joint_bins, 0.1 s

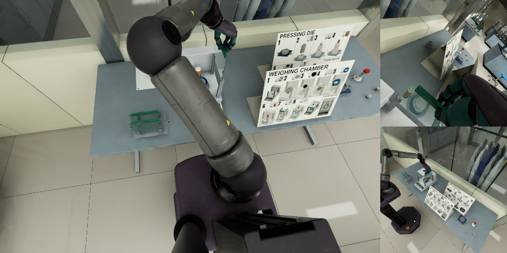R joints -38 51 -61 81 7 58 71, 606 -94 317, -3 -2 -100, 15 -99 1, 4, tips 16 36 125, 22 55 126, 4 55 125, -12 51 122, -27 51 109. Torso joints 783. Base. Camera 3 145 846, 42 -7 -91, -16 -99 0

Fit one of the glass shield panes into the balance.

125 128 127 133 128 122 131 0 128 128 128 128 128 128 128 128 128 128 128 128 128 128 128 128 128 128 128
